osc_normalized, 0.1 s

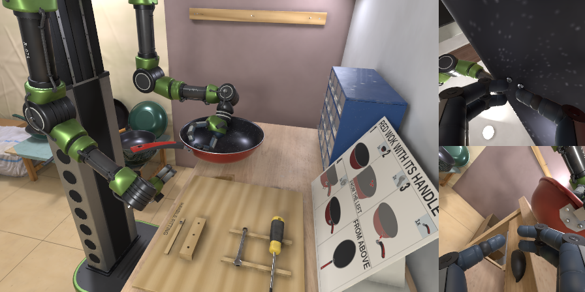R 254 -21 850, 2 99 -11, 54 8 84, 16, tips 0 -17 129, 12 16 131, -12 16 130. L 318 50 955, -54 -76 -37, 61 -5 -79, 10, tips 0 14 129, 12 -13 130, -12 -13 130. Base. Camera 699 -742 1439, -29 82 -49, 94 34 2

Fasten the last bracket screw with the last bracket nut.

[0.014, -0.075, 0.022, -0.117, -0.108, 0.121, 0.75, 0.000, 0.000, 0.000, 0.000, 0.000, 0.000, 0.000, 0.000, 0.000, -0.009, -0.001, -0.004, 0.060, 0.077, 0.036, 0.84, 0.000, 0.000, 0.000, 0.000, 0.000, 0.000, 0.000, 0.000, 0.000, 0.000, 0.000, 0.000]
